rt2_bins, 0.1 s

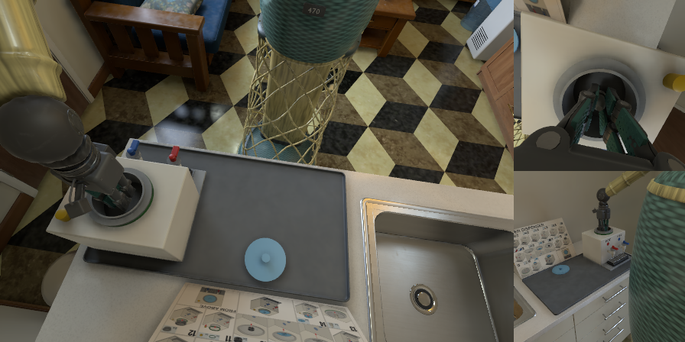R 793 -305 205, 0 0 -100, 6 -100 0, 13. Base. Camera 919 -3 708, -46 -6 -88, -24 97 6

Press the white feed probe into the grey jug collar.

0 128 128 128 128 128 128 254 128 128 128
